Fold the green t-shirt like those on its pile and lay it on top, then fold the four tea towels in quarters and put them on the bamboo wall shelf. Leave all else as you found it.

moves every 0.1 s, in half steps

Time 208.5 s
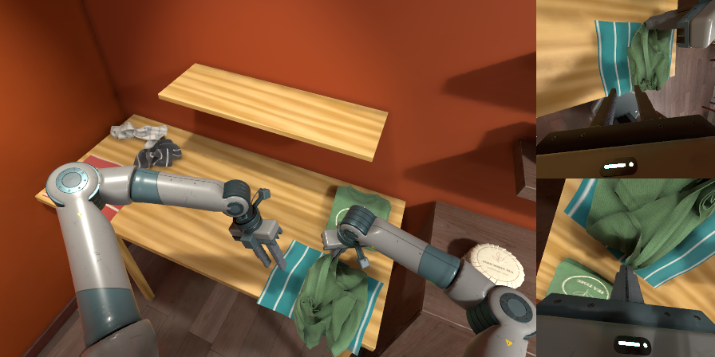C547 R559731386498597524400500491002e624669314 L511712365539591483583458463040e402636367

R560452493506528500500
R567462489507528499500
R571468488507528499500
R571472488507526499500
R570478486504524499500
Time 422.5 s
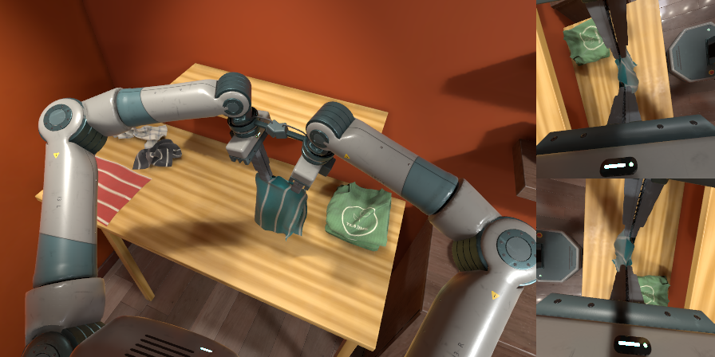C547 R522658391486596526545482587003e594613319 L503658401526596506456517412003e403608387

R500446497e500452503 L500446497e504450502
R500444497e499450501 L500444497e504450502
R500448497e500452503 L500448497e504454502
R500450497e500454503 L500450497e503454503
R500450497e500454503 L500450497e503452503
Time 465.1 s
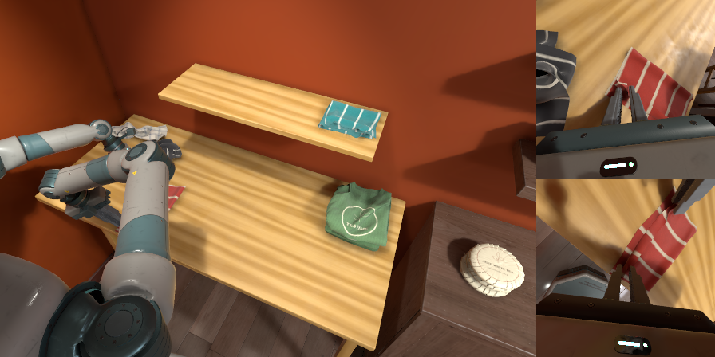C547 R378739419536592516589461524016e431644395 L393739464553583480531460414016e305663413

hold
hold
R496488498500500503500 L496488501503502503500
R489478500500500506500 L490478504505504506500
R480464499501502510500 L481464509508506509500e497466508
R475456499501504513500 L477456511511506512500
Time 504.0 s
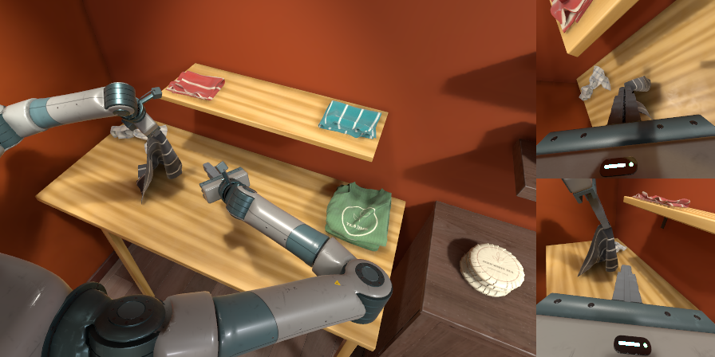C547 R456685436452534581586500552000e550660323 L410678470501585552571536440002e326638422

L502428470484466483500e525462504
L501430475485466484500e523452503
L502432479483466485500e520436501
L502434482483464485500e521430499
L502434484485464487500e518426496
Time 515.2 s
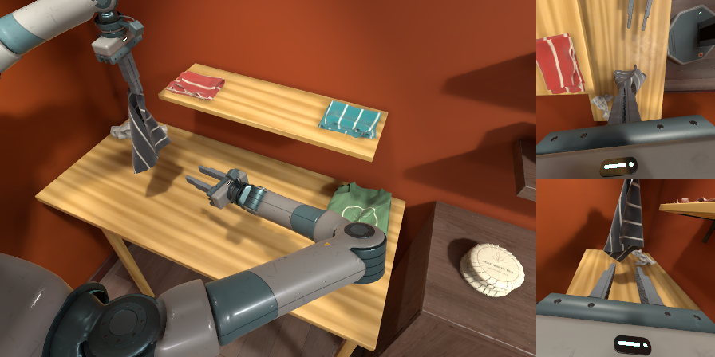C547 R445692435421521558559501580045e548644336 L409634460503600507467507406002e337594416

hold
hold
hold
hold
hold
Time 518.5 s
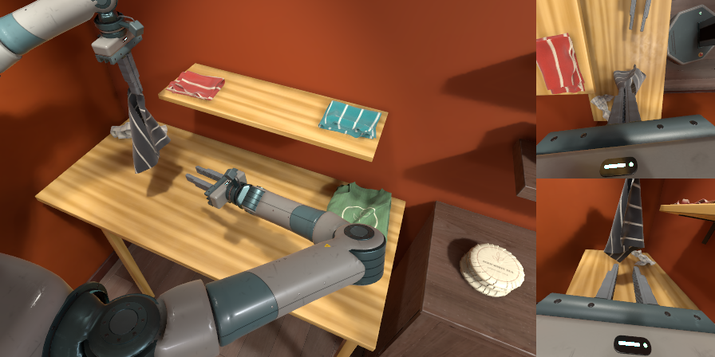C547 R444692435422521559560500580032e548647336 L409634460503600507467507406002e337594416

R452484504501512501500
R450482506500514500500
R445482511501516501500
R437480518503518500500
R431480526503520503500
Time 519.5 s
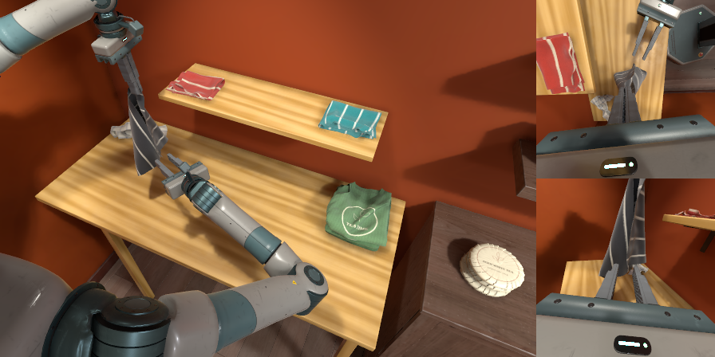C547 R419686444436518574576500565032e524694339 L409634460503600506467507406002e337594416

hold
hold
hold
R497498497
hold
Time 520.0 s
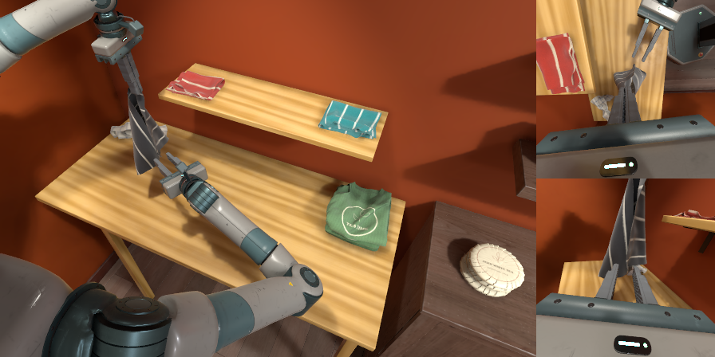C547 R419686445437517575577499564032e523696340 L409634460503600507467507406002e337594416

hold
hold
hold
hold
hold
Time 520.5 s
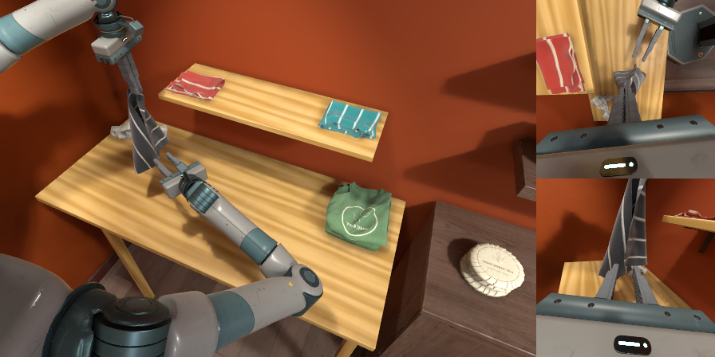C547 R419686445437517575577499564032e523696340 L409634460503600507467507406002e337594416

hold
hold
hold
R488500511
R477502525
R469502532
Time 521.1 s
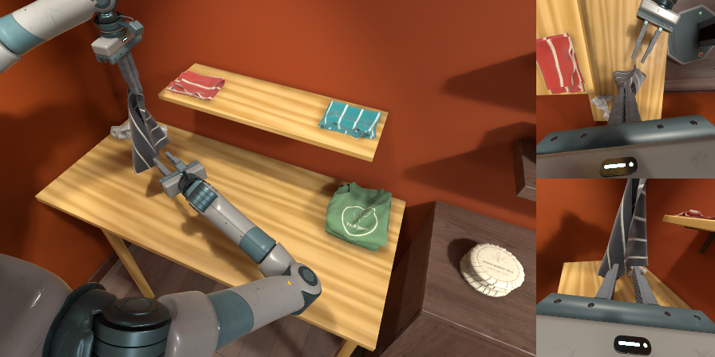C547 R417686447437517575577499564032e521696341 L409634460503600507467507406002e337594416

R471502530
R477502525
R482500519
R488500511
hold
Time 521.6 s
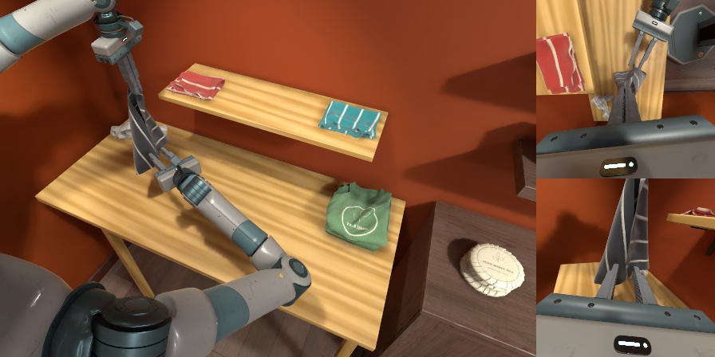C547 R413687452437517575576499564032e516697346 L409634460503600507467507406002e337594416

hold
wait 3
R500498497
hold
hold
R500498497500500500468
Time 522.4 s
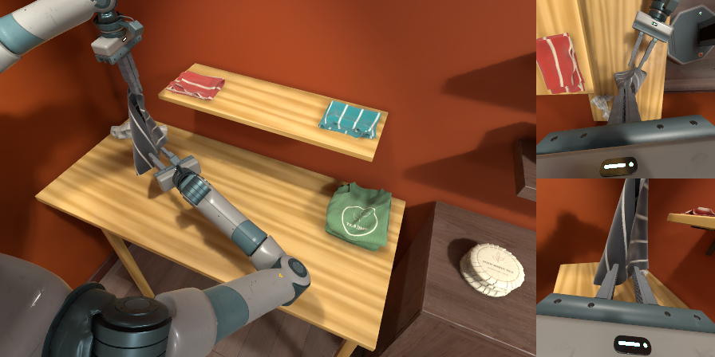C547 R413687453437517575577499564032e516697346 L409634460503600507467507406002e337594416

hold
hold
hold
hold
hold
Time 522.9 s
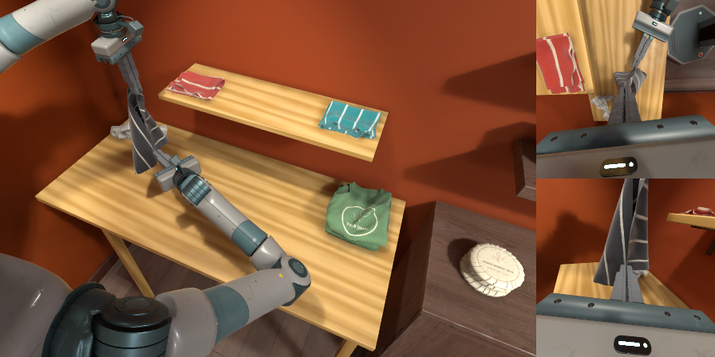C547 R413687453437517575577499564002e516697346 L409634460503600507467507406002e337594416

hold
hold
hold
hold
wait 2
R509494489494498497500 L497498497497502497500
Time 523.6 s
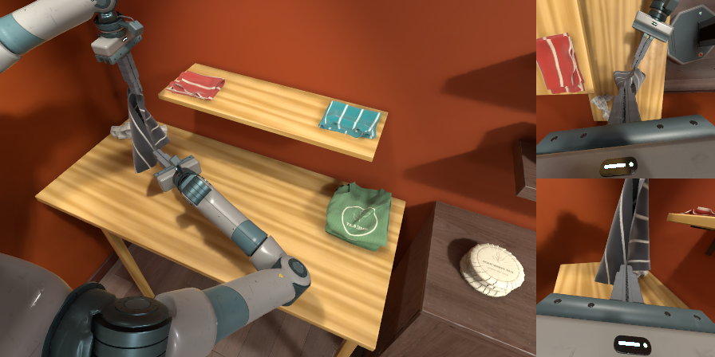C547 R413687453437517575577499564002e516697346 L409634460503600507467507406002e337594416

R519488479489496491500 L497500497496502496500
R536478466481494482500e566406517 L497502497492502491500
R551472455472492477500 L500506497489502491500
R564466451468490472500 L500508497486502488500
R569466451467488471500 L500510497488502487500
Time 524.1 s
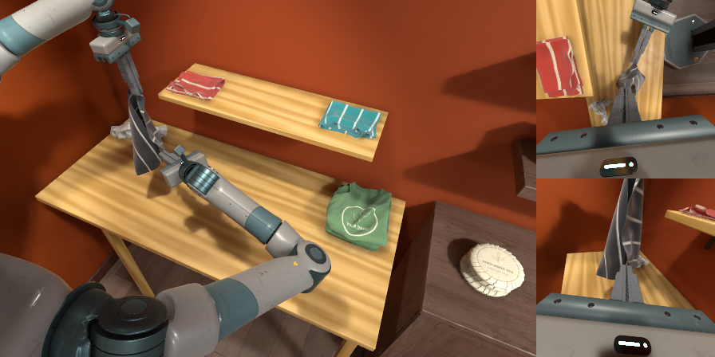C547 R421683446437535569574500567002e528680349 L409635460508600500466503406002e336596417

R568466455468484472500 L499510496489500486500
R566468459470482471500 L497512494490498487500
R562468464473478471500 L499512490492496486500
R562468469474476472500 L500514486493494487500
R560468473477472472500 L502516479495490486500
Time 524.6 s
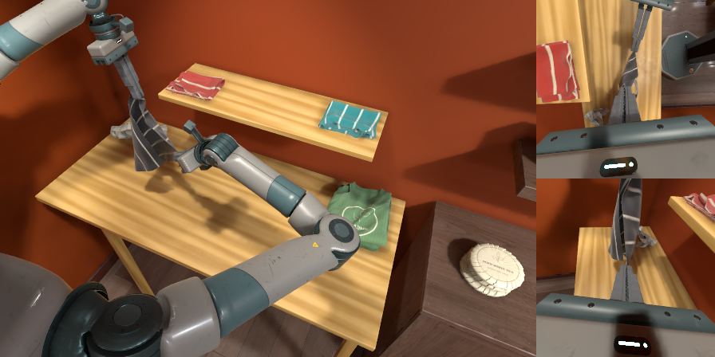C547 R434677439439559553566500575002e539654349 L410638460517598494468500405002e331601418

R560468476477472472500 L504518472495490486500
R559468478480470473500 L505518465495488486500e459524503
R559468480481470474500 L505520459496488487500
R557470482482468473500 L507520455496486487500
R557470485485468473500 L510520452496484487500
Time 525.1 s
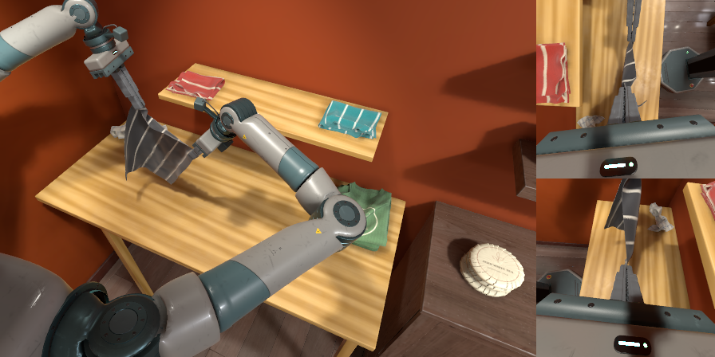C547 R449670434445578528546501589002e539642353 L411643452528596493477500403002e321606419

R556472486487468471500 L511520451496482487500
R553474489489468471500 L511520451496482487500
R548476490491466473500e475452535 L513518452498482486500
R547478494494466473500 L513516452499480487500
R543480496497466473500 L516516452499478487500
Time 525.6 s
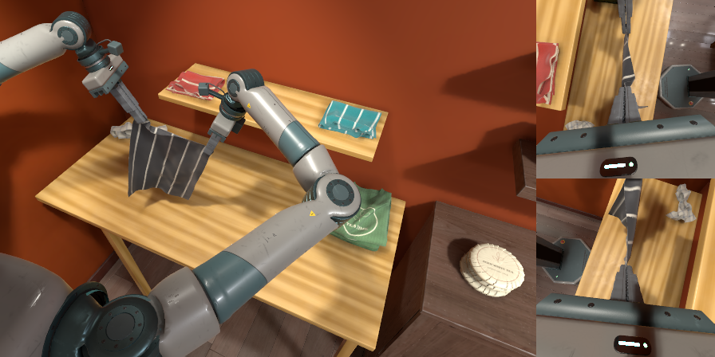C547 R460666432455589511526501597002e535631359 L414647444537593496489500401002e312611418

R540482498501466472500 L518516452497476489500
R537484498504466472500 L523514451499476490500
R535484502505466473500 L526514448499474490500e490504498
R537484504509466475500 L529514443500474492500e496498498
R537484507511464476500 L531514440500474492500e503496500
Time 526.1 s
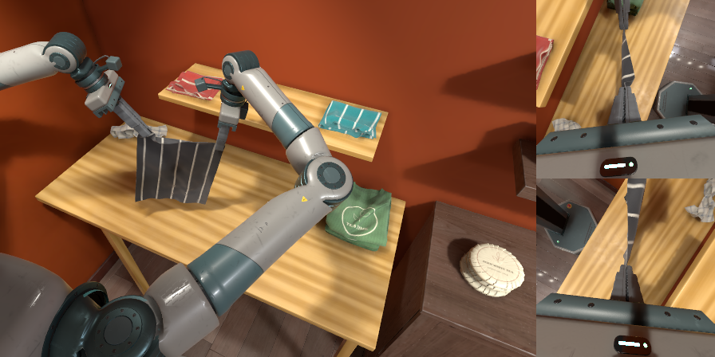C547 R469662433474596503498497600002e531625363 L420651432545589505510500400002e308613417

R535484508512464478500 L536516439500472492500e513494502
R535484508513464479500 L540514437500472492500
R532488508513464479500 L541514436502472493500
R531488509516464479500 L544514436502472493500
R527488508516464482500 L546512438502470493500
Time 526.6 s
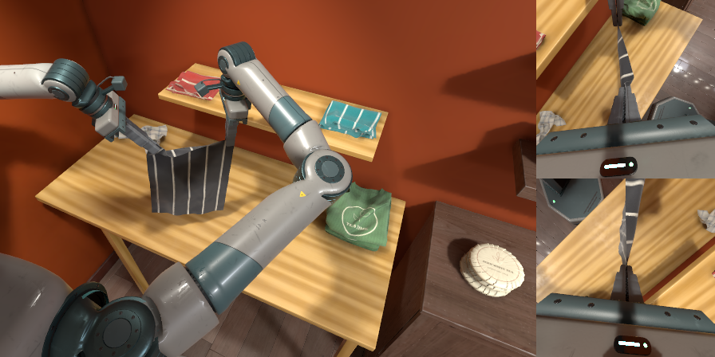C547 R476660435487599506473490596002e530621364 L427654421548587514528500404002e313610418

R525490506515462483500 L547512439502470493500
R521494505513462485500 L548512441502470496500
R517496503510460485500 L553512442502470496500
R513498502507460487500 L554510444502470496500
R510498502505458487500 L557510444503470494500
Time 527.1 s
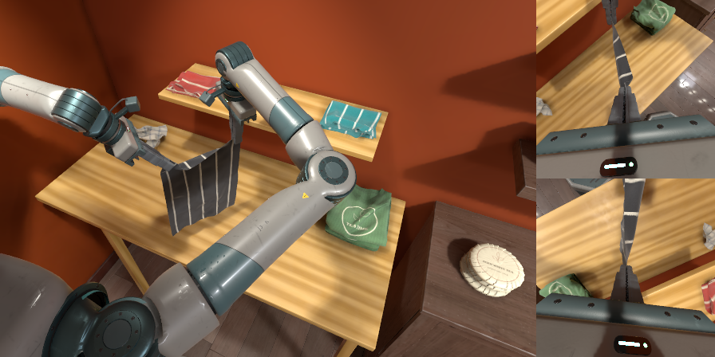C547 R482658437496599514443486581002e531620362 L440657407546585527551500414002e330605419

R508498500502458490500 L558510442504472496500
R507500502499458490500 L561508442503472497500
R506502500497458491500 L562508447503472497500
R506504500495460491500e491488508 L561506451503472497500
R501504499496466493500e494480503 L551504460503476497500
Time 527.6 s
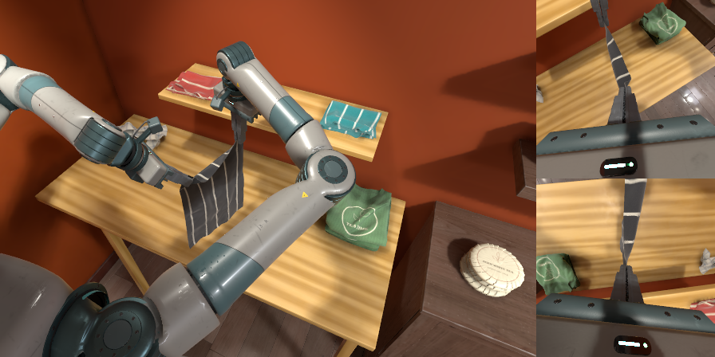C547 R484659437498599513421490561002e531619363 L452659397541583537567500425002e355601416

R499502499497472494500 L539500469502482496500
R496502498 L520500481
R496500498500492497500
hold
hold
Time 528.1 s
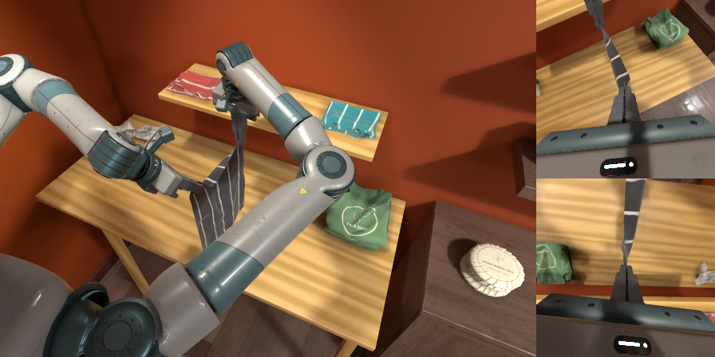C547 R484660437500599511413494549002e530617363 L459660392539582542574500433002e365600413

R499496499
hold
hold
hold
R496496498
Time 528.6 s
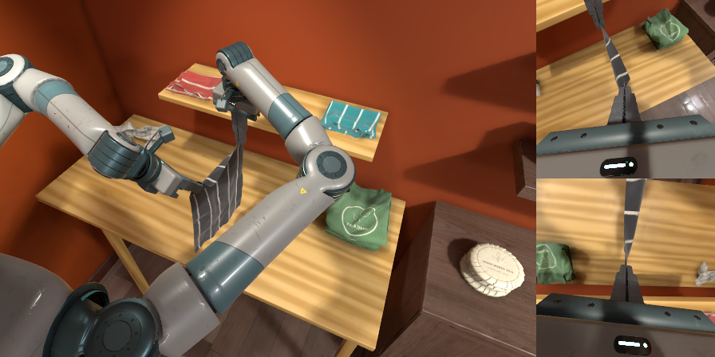C547 R484660437500599511413494549002e530617363 L459660392539582542574500432002e365600413

hold
hold
hold
hold
hold
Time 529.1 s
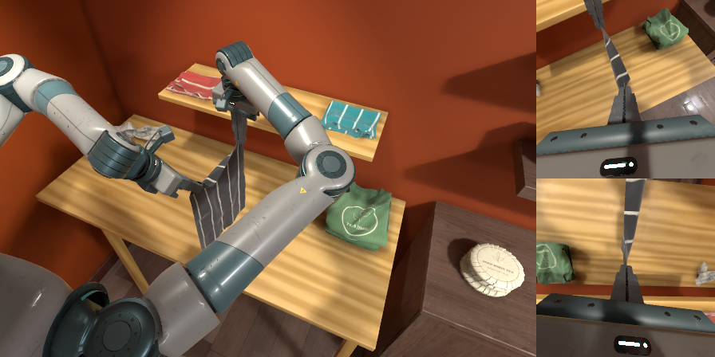C547 R484660437500599511413494549002e530617363 L459660392539582542574500432002e365600413

hold
hold
hold
hold
hold
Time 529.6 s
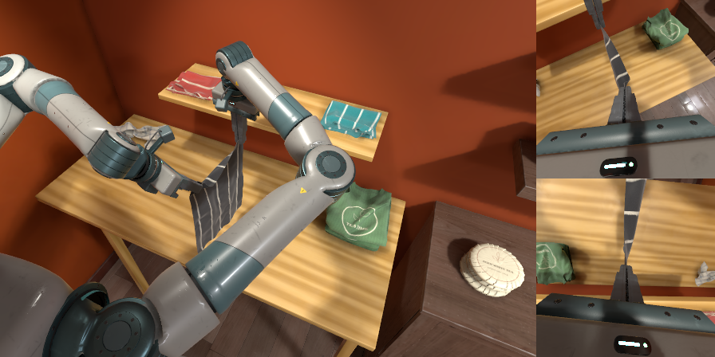C547 R484660437500599511413494549002e530617363 L459660392539582542574500432002e365600413

hold
hold
hold
hold
hold
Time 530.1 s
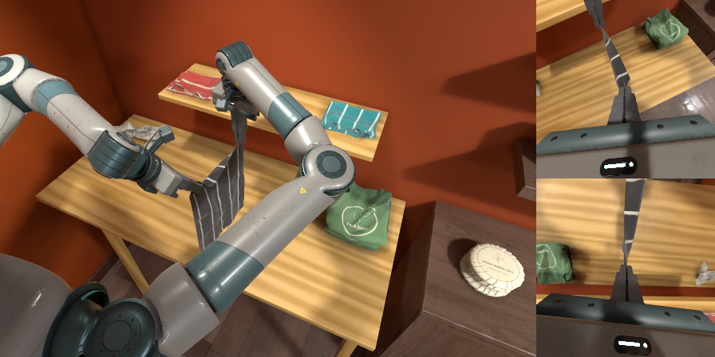C547 R484660437500599511413494549002e530617363 L459660392539582542574500432002e365600413

hold
hold
hold
hold
hold
hold
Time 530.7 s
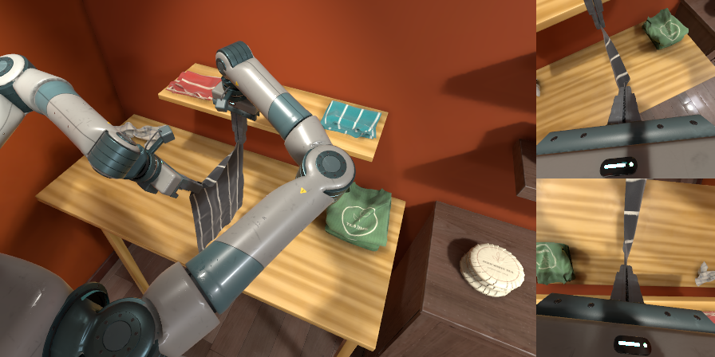C547 R484660437500599511413494549002e530617363 L459660392539582542574500432002e365600413

R491502505500498497500 L494500505500494497500
R483508514500498494500 L488506511500488492500
R468520527500496489500e465496536 L475516523500480486500e476518512
R452530537500496486500 L461528531499474482500
R442538541499496484500 L448536535498472480500
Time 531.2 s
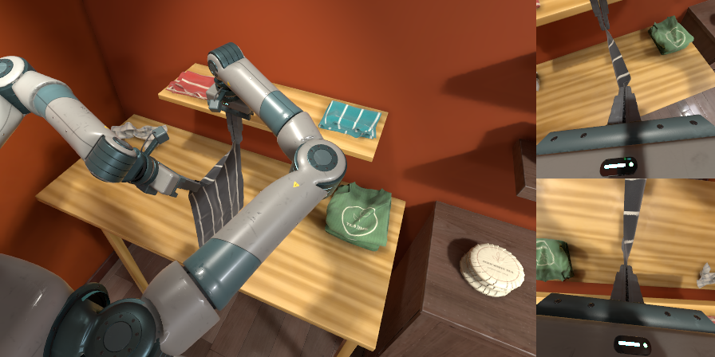C547 R480663441504599511412499547002e525616368 L456663396540579546580495440002e361602415

R435540539500496486500 L444540534495472480500
R434544535499496487500 L440542529496474482500
R434544532499496487500 L438544528495474483500
R434546529497498489500 L437544527496476484500
R431546529499498490500 L436546528495478486500e434554518
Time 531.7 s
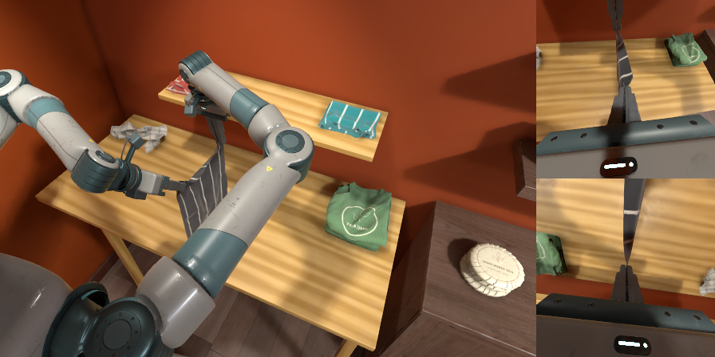C547 R466673449514599509411508545002e511619379 L444672403541575551588481457002e350613420

R431548529499498490500 L434548529496480487500e432554515
R431546529499498490500 L434548526496482487500e425554513
R434548529499498493500 L434550526495484489500
R434550529499498493500 L434550526495484489500
R436550528499498493500 L437552527496484490500
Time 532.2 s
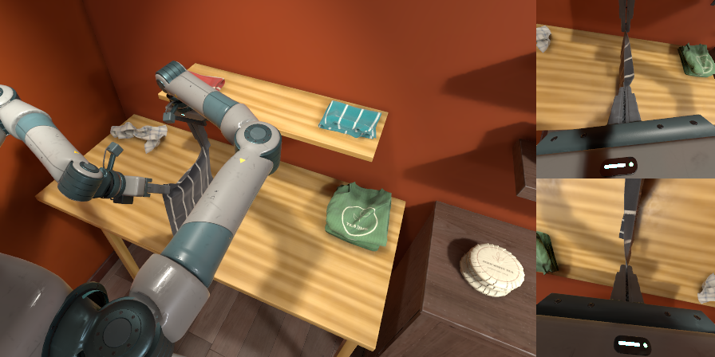C547 R452684456520598508411515544002e496623388 L430683409541573554591471470002e335625422

R436552528499498493500 L438554525497484489500
R437552527499498493500 L438554525499486490500e422560494
R437554527 L440554524499488490500e417554491
R438554525500498494500 L440556524499490493500e420552485
R438556525 L441558522499490493500e420552482
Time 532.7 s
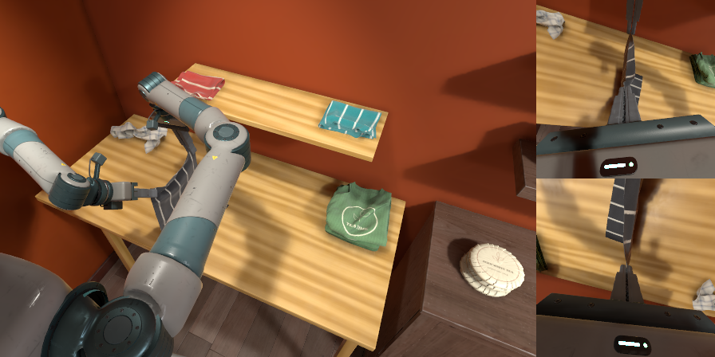C547 R438696463524597506412520542002e479629394 L416695415541571557591464479002e318638421

R440556524502498496500 L443558524500492494500
R440558524502500496500 L443560524500492494500
R441558522500500494500 L443560524500492494500
R443556524 L446560521500492494500
R451548518502498496500 L454550519500494494500e437534471
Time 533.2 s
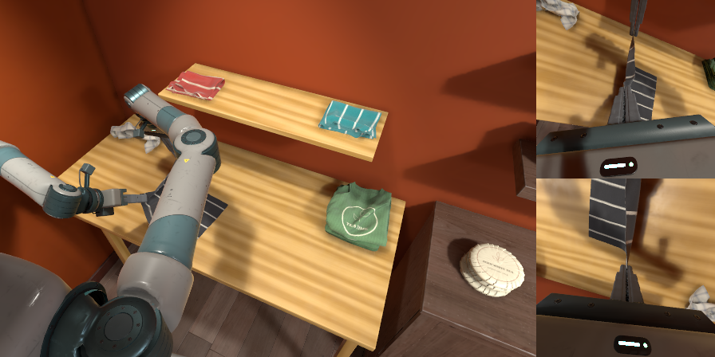C547 R425708468528596505412523542002e459636397 L404708421541569560590460485002e301649415

R464538515 L466538513500494497500
R481520507 L481522507
R494508500 L493510501500498500500
hold
R502498496500500500500
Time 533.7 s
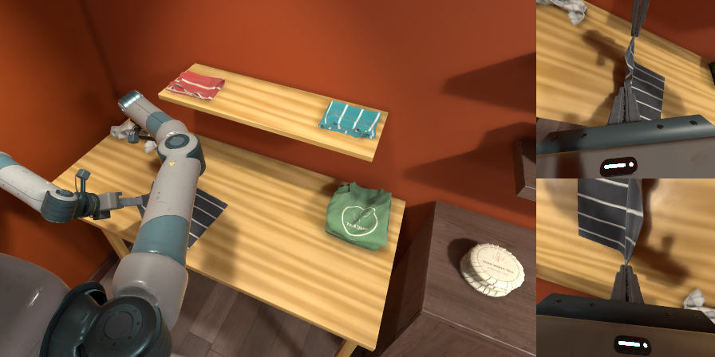C547 R420714470529596507412524541002e452639397 L399714423540569561590458487002e295652413

R500498497
R500498497
hold
hold
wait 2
R504498496 L506498497
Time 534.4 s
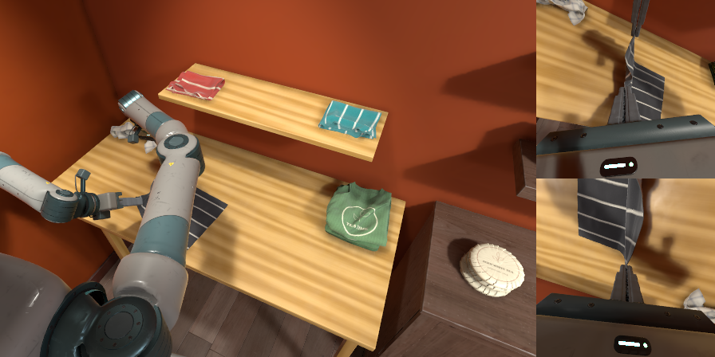C547 R420714470529596506412524541002e451639397 L399714423540569561590458487002e295652413

R506498495 L507496496
hold
hold
hold
hold
R504498496500500503500 L502500496504504504500
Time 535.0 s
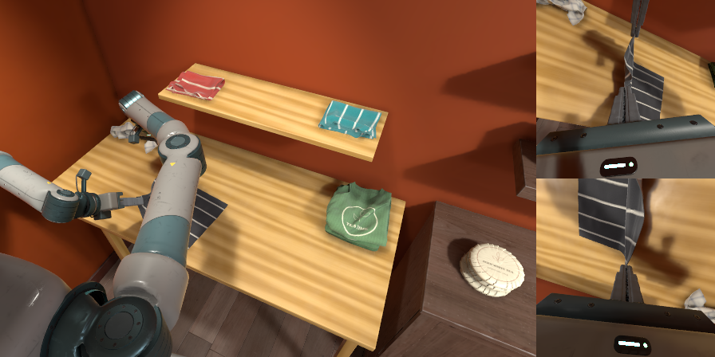C547 R421714470529596506412524541002e452639397 L400714423540569561590458487002e296653413

R507500493503500506500 L502502496508510509500
R512502492504502510500 L504502493512518516500
R513504488505502514500 L507502493515522522500
R516504488505502517500 L507504490518526525500e524474513
R517506486505502517500 L510506490518526525500
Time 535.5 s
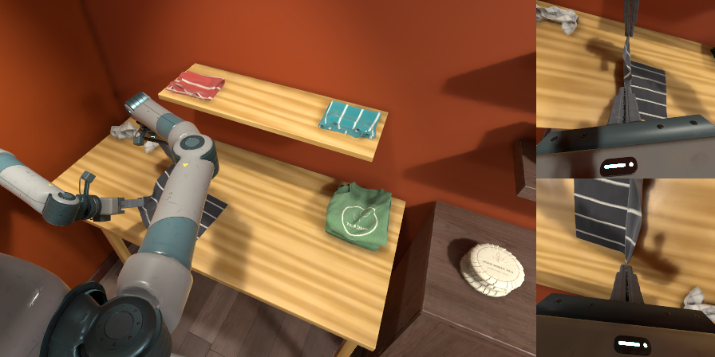C547 R423715469522597509411516543002e462640397 L401714422540568562592471473002e299650415

R517506486505502517500 L509506489519528526500
R517506486507502519500 L510506488519528526500
R517508486507500519500 L510506488519528526500
R519508485507502519500 L513508488519526526500
R519508485507502519500 L514508489519526526500
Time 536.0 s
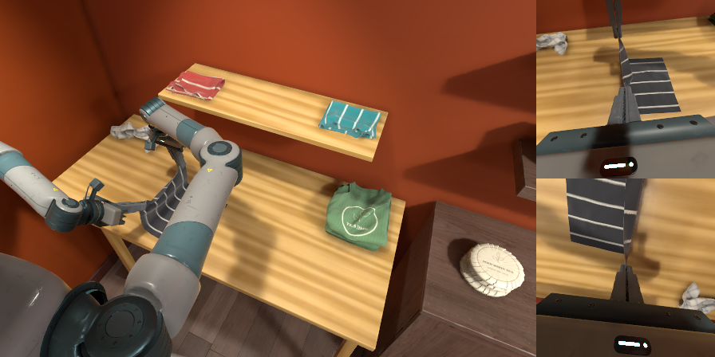C547 R426716467511599513410504544002e477643394 L402716420540567563588491453002e306647417

R519508485507502519500 L516508488519526526500e543482514
R522508485507500519500 L515510486519526526500e546480514
R522510482507500519500 L516510485519526526500e549480514
R525510482508500520500 L519510485519528526500e549482511
R526510481509500519500 L522512482519528526500e553486510
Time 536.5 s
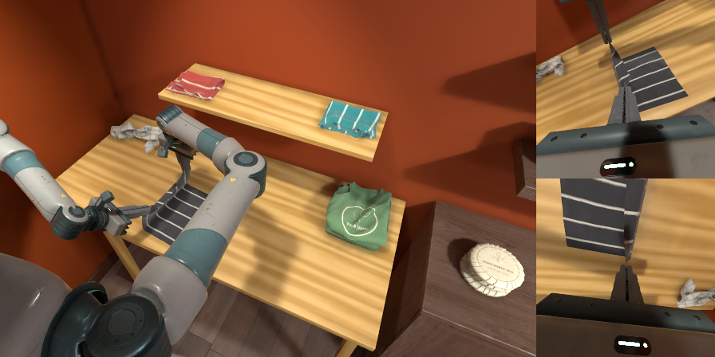C547 R430719464496598518411488545002e491647389 L406719418540565564575517436002e316643420

R527512480509500521500 L523512481521526525500e556492510
R527514480509500521500 L526514481521526525500e552508506
R529516478509500521500 L529514481521526525500e547518503
R529516478509500521500 L529516478519526526500e548520501
R529516478509500521500 L529516478521526525500e557512502
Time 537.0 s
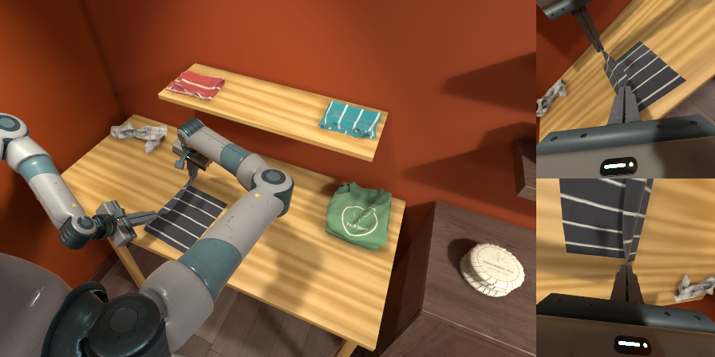C547 R436722460483595524414473544002e507653380 L411722415541564566558538428002e327645421

R530516480509500521500 L530518477521526525500e555516500
R530518480509500521500 L530518480521526525500e547522497
R532518478509500521500 L529520478519526526500e545522496
R529520478509500521500 L527520480522526526500e543526496
R530520477509500521500 L529520478522526526500e541528494
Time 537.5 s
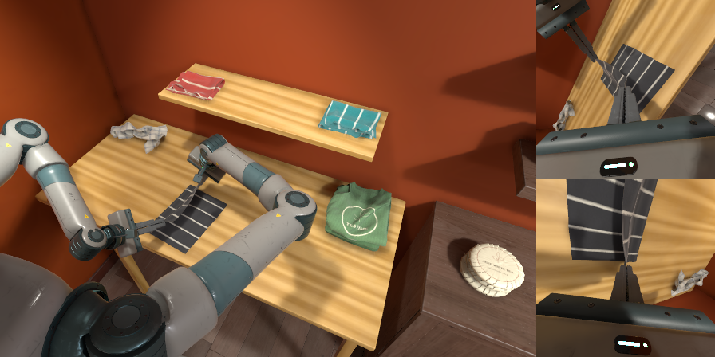C547 R443727456467589531420456541002e520660369 L418726410542561567531559426002e339649421

R530522477509500521500 L530520477522526526500e545526493
R532522478509500521500 L532522478519526526500e543526490
R533524477509500521500 L532524475519524526500e544530489
R535524476508500520500 L532526475519524526500e551524487
R536524474508500520500 L535524476522524526500e563514488
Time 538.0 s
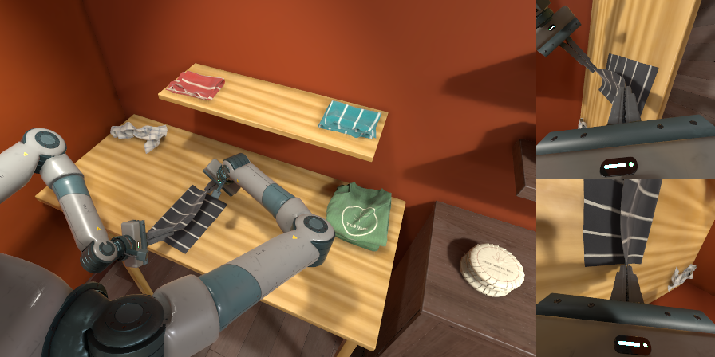C547 R451732451453580537428441538002e529667356 L425732405543560568505574433002e349656419

R538526473507500519500 L536526474520524527500e558518486
R540526470507502519500 L538526473520524527500e554528482
R540526470508502517500 L536526471519524526500e556522480
R535522476505502514500 L532522475518520522500e553514483
R526516481505500511500 L525516479514516517500
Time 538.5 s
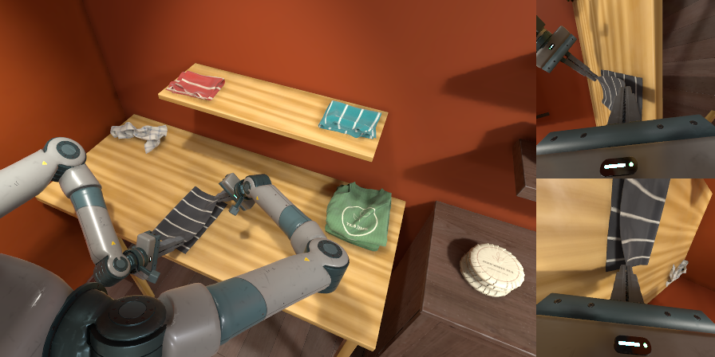C547 R459737446444572541437431535002e536673343 L433737401543558569480581444002e362660415

hold
R506502495 L504502496
L499498499501502501500
L499498499
hold
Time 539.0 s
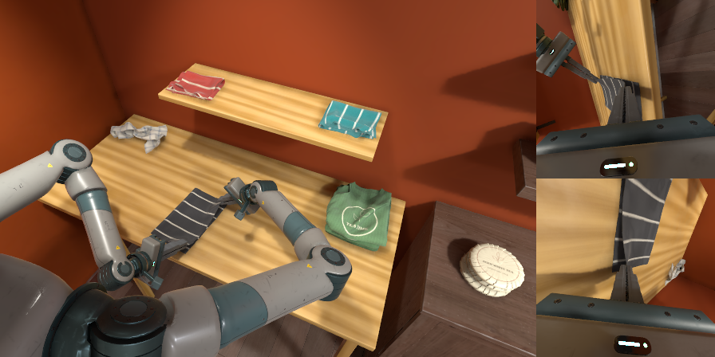C547 R461739444441569542439428534002e537675341 L436739399543558569472582449002e366660414

hold
hold
R496498498
R492498500 L494498500
hold
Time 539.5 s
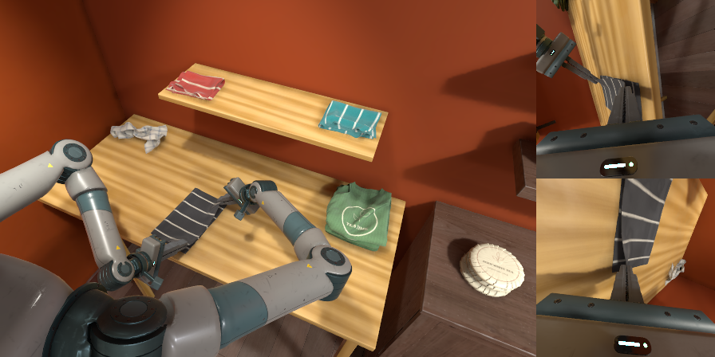C547 R461739444441569542439428534002e536675341 L436739399543558569472582450002e366660414

R492496500 L494500500
hold
hold
hold
R499498499500500500512 L499496499500500500512
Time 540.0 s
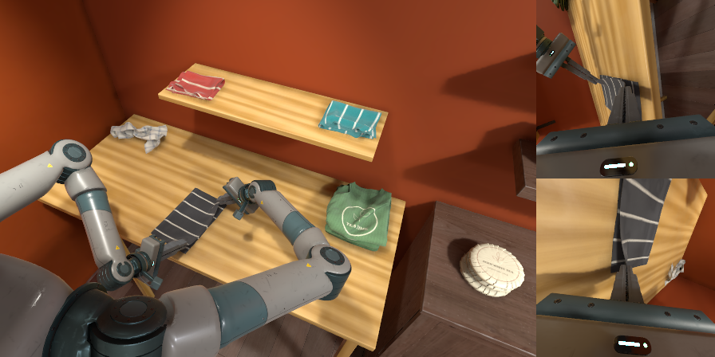C547 R461739445441569542439428534004e536675341 L435739399543558569472582450002e365660414

R499496499
L499494499
hold
R497496497
hold
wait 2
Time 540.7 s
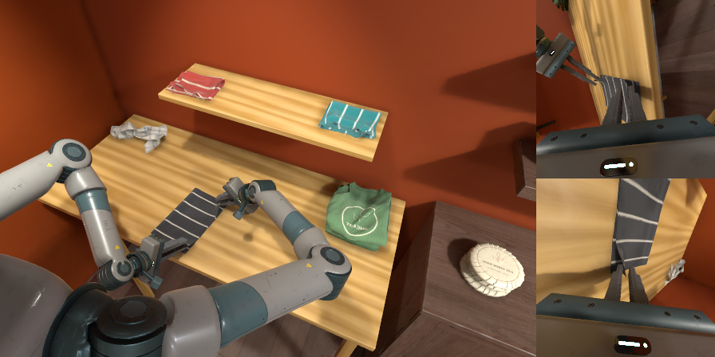C547 R461739444441569542439428534014e536675341 L435739399543558569472582449014e365660414

R509486492 L488492481
R517474484 L478482468
R530458477496504498500 L474462464497500500500
R535448473489508494500 L479442475494498503500e495464513
R533450477480516491500 L486434497489496505500e485440519
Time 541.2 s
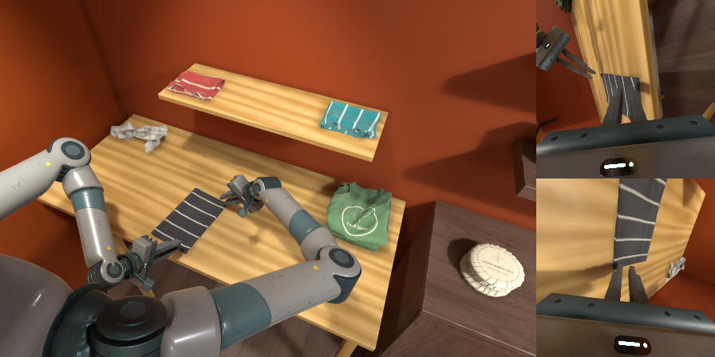C547 R465733441443571541439430537014e540671338 L432733394543559568472581448014e365659415

R525460482475524488500 L491436511483496508500e472428523
R517472489473528489500 L497446520480496508500e463428524
R511478495473532489500 L498456524479496506500
R507482496475532491500 L499468523479494506500
R503484497476534492500 L499478523477494505500
